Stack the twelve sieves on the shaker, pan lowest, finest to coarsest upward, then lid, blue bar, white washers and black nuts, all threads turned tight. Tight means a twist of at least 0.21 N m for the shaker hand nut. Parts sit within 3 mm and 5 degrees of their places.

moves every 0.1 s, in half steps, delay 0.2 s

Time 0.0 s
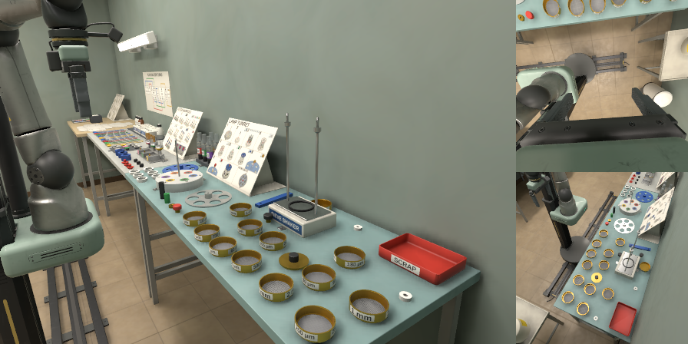C517 R406520431500600500552500414110e333470483

hold
R500496500
R500482500e500482500
R500466500e500464500
R500454500e500456500
R500448500e502458499
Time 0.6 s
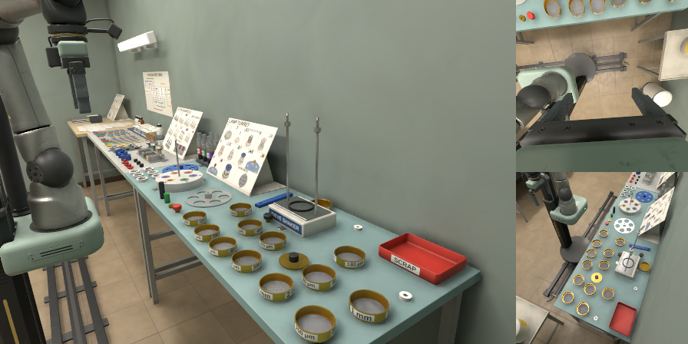C517 R406515431500600500552500414110e333467483

R500454500e500460500
R500460500e500460500
R500460500e500460500
R500460500e500460500
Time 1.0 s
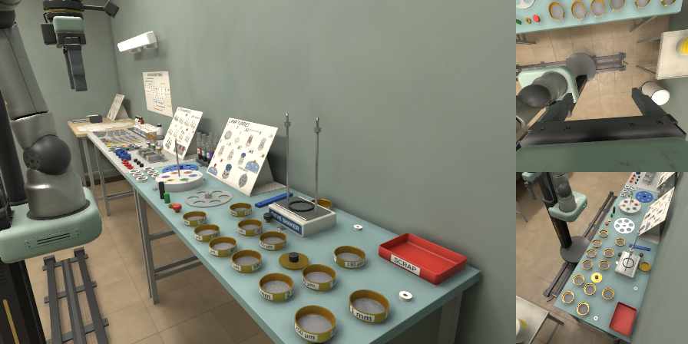C517 R406505431500600500552500414110e333458483

R500464500e500460500
R500476500e498460501
R500490500
hold
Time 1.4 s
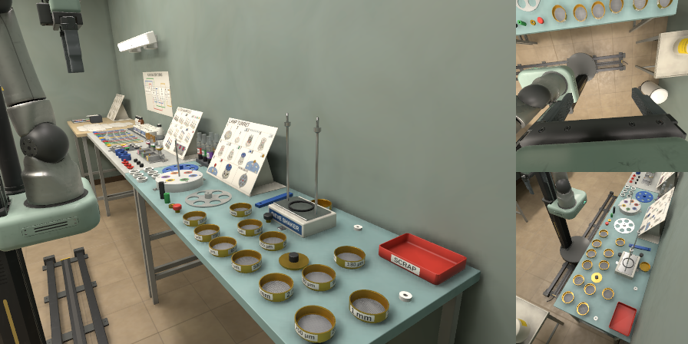C517 R406498431500600500552500414110e333449483

hold
hold
hold
B500499500
B500493500
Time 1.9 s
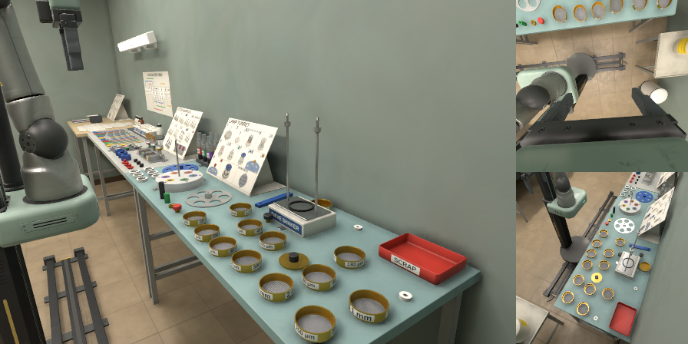C517 R406497431500600500552500414110e333448483

B500483501
B501470501
B501459502
B501451502
